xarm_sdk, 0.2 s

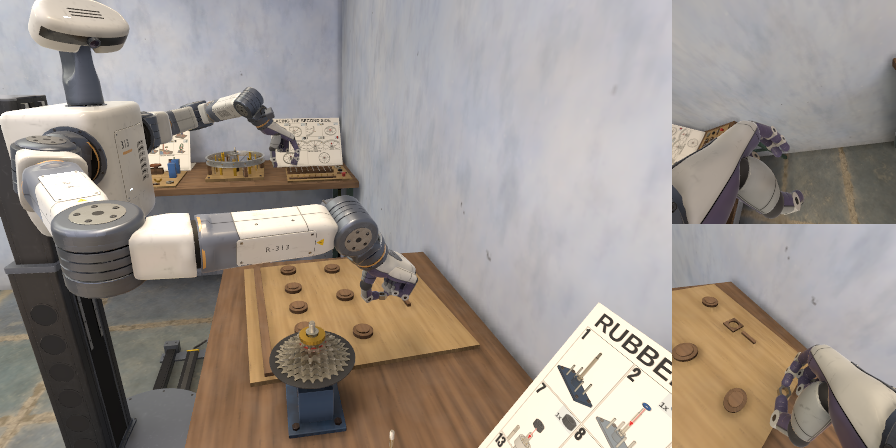R 661 -326 122, -7 19 -98, 92 38 1, 5, tips 18 32 107, 19 59 109, 6 45 64, -10 43 56, -22 42 51. L 467 361 237, 1 -1 -100, -86 -50 -1, 55, tips 15 -12 124, 24 -82 125, 7 -82 125, -10 -40 66, -21 -39 59. Base. Camera 513 -963 526, 9 93 -36, 100 -9 0
right.set_servo_cartesian([661.3, -325.7, 122.0, 179.5, -11.4, 112.6])
right.set_gripper_position(48)
right.move_thumb(18.2, 31.8, 106.8)
right.move_index(19.0, 59.3, 108.7)
right.move_middle(6.5, 45.1, 63.5)
right.move_ring(-9.8, 42.9, 56.4)
right.move_little(-21.6, 41.6, 51.3)
left.set_servo_cartesian([466.6, 361.2, 236.6, -179.7, -0.8, -59.9])
left.set_gripper_position(487)
left.move_thumb(15.0, -11.8, 124.2)
left.move_index(23.8, -81.9, 125.4)
left.move_middle(6.6, -81.7, 125.5)
left.move_ring(-9.8, -40.0, 66.0)
left.move_little(-21.1, -39.3, 59.2)
base.move(0.0, 0.0, 0.0)

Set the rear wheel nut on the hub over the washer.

right.set_servo_cartesian([635.9, -348.1, 145.0, 179.5, -11.4, 122.6])
right.set_gripper_position(0)
right.move_thumb(18.1, 35.8, 104.7)
right.move_index(20.0, 52.5, 105.5)
right.move_middle(6.5, 45.3, 63.3)
right.move_ring(-9.9, 42.5, 56.9)
right.move_little(-21.3, 41.6, 51.1)
left.set_servo_cartesian([466.6, 361.4, 236.8, -179.7, -0.8, -59.9])
left.set_gripper_position(493)
left.move_thumb(15.1, -11.8, 124.2)
left.move_index(23.7, -82.1, 125.4)
left.move_middle(6.6, -81.9, 125.5)
left.move_ring(-9.9, -40.2, 65.6)
left.move_little(-21.3, -39.8, 58.8)
base.move(0.0, 0.2, 0.0)
